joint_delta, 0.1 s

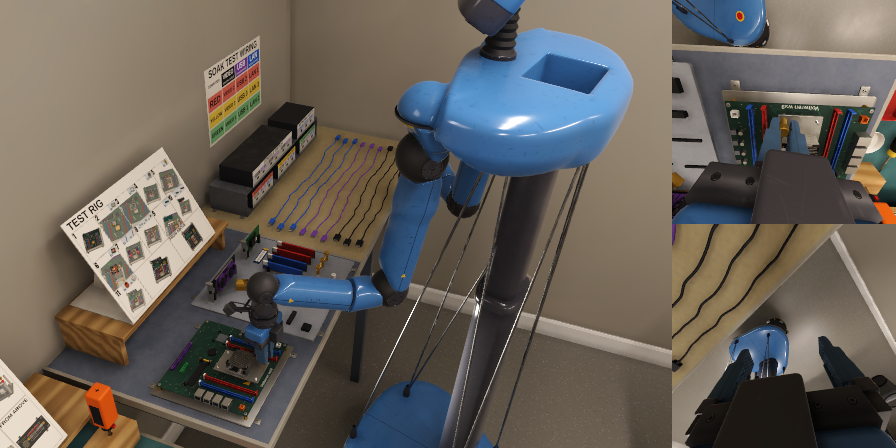R joints 35 0 114 0 -113 -18, 360 -411 95, 0 0 -100, -29 -96 0, 94. L joints 50 0 108 0 -108 136, 305 483 65, 0 0 -100, -10 99 0, 13. Torso joints 831. Base. Camera -344 1247 1178, 42 -70 -58, -83 -55 5

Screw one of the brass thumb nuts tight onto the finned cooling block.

L500500500500499490487 B500500500
